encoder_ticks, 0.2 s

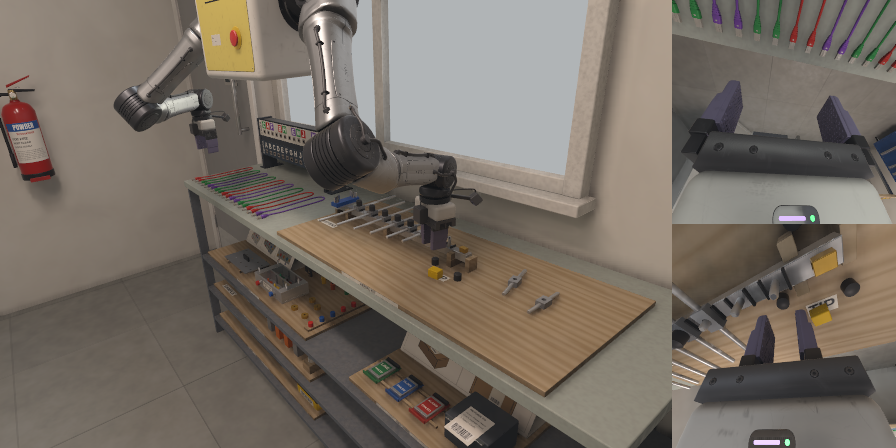R joints -37 36 2 116 31 -76 30, 186 -398 876, 0 0 -100, -28 -96 0, 29. L joints -51 17 54 117 48 -91 -33, 39 569 991, 0 0 -100, 0 -100 0, 94. Torso joints 558. Base. Camera -567 -1048 1337, 54 75 -38, 79 -61 -6
1626,2459,2072,3364,2398,1188,2390,29,1467,2246,2666,3385,2592,1018,1668,94,558,0,0,2048

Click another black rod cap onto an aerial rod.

1634,2452,2062,3342,2391,1202,2384,29,1467,2247,2667,3384,2593,1018,1668,94,558,0,0,2048
